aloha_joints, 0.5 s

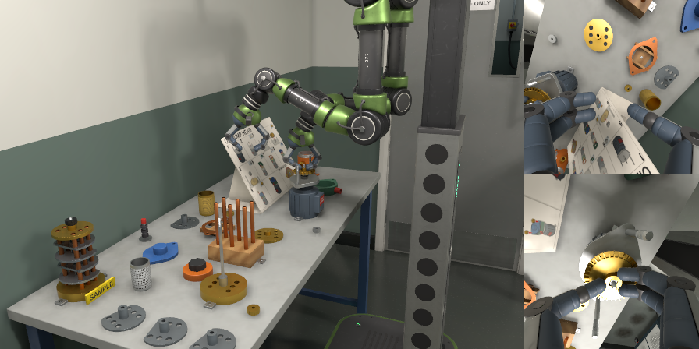R joints -57 -7 108 -17 -69 -149, 309 85 161, -7 -2 -100, -88 -47 8, 13, tips 0 -15 127, 12 15 130, -12 15 130. L joints -5 -9 124 -19 -80 -152, 449 222 253, 0 0 -100, 91 42 0, 39, tips 0 29 130, 12 -27 131, -12 -27 131. Torso joints 816. Base. Camera -238 1547 646, 41 -86 -30, -90 -43 -3
[-0.095, -0.154, 2.172, -0.339, -1.397, -2.660, 0.31, 0.000, 0.029, 0.130, 0.012, -0.027, 0.131, -0.012, -0.027, 0.131, -0.990, -0.128, 1.890, -0.293, -1.211, -2.609, 0.10, 0.000, -0.015, 0.127, 0.012, 0.015, 0.130, -0.012, 0.015, 0.130, 0.816, 0.000, 0.000, 0.000]

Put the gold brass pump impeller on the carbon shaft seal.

[-0.094, -0.153, 2.174, -0.338, -1.400, -2.661, 0.30, 0.000, 0.029, 0.130, 0.012, -0.027, 0.130, -0.012, -0.027, 0.131, -0.992, -0.129, 1.886, -0.294, -1.214, -2.607, 0.12, 0.000, -0.017, 0.127, 0.012, 0.017, 0.130, -0.012, 0.016, 0.130, 0.816, 0.000, 0.000, 0.000]
